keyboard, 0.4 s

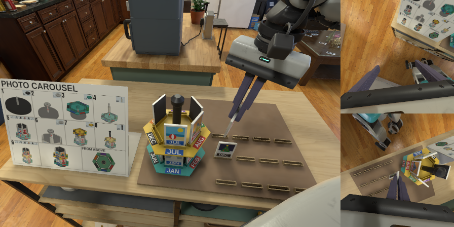R 163 288 297, -11 99 1, -81 -9 58, 5. L -472 174 58, 0 100 0, 90 0 44, 128. Base. Head -26 44. Camera 1349, 0 69 72, 100 0 0

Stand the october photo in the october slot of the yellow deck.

R> a47 r58 w36 q39 l8 x5
